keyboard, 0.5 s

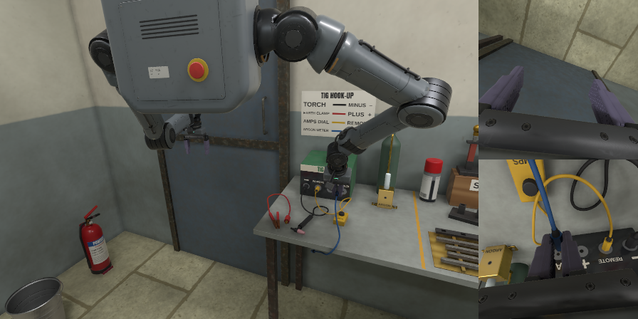R 359 529 1007, 17 91 37, -91 0 42, 15. L -240 436 1352, 0 100 0, -96 0 29, 94. Base. Camera 1379, -2 34 94, 100 6 0

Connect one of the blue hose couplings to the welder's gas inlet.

R> d2 f4 w2 e2 x15
